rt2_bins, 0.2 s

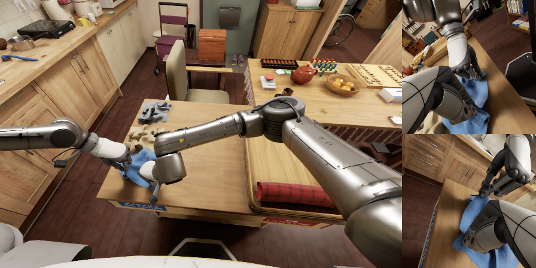R 372 209 17, 0 0 -100, 45 90 0, 0, tips 18 46 135, 18 62 136, 7 48 68, -11 46 60. L 405 320 69, 0 0 -100, -9 100 0, 0, tips 17 -40 135, 18 -55 135, 7 -48 68, -11 -47 60. Base. Camera 130 8 638, 63 4 -77, 7 -100 0

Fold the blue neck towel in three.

0 128 128 128 128 128 128 254 129 133 124 129 123 124 128 128 128 128 128 128 128 128 128 128 128 128 254 128 128 128 128 128 128 128 128 128 128 128 128 128 128 128
